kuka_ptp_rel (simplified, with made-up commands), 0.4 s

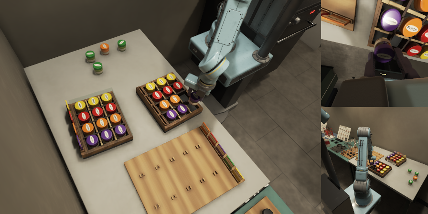R joints -34 30 2 116 -12 40 -2, 428 258 117, 0 0 -100, 47 -88 0, 41. Torso joints 530. Base. Camera 914 581 861, -36 -41 -84, -83 55 9

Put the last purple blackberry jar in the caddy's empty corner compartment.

PTP_REL {A1 0.05, A2 3.34, A3 -0.12, A4 0.90, A5 1.78, A6 -4.89, A7 2.02}
GRIP(31.0)
